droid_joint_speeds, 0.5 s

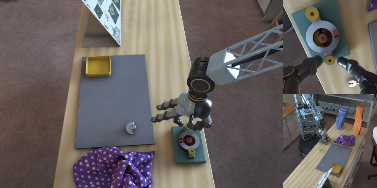R joints 24 40 27 103 -25 43 1, 725 -45 71, 0 0 -100, 97 26 0, 32, tips 0 -28 175, 30 124 158, 0 27 178, -30 122 160. Torso joints 480. Camera 583 498 952, 33 -51 -80, -83 -56 2

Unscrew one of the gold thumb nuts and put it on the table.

[-0.35, -0.08, -0.48, 0.00, 0.44, -0.07, 1.56, 0.79, 0.000, 0.000, 0.000, 0.000, 0.000, 0.000, 0.000, 0.000, 0.000, 0.000, 0.002, -0.002, -0.001]
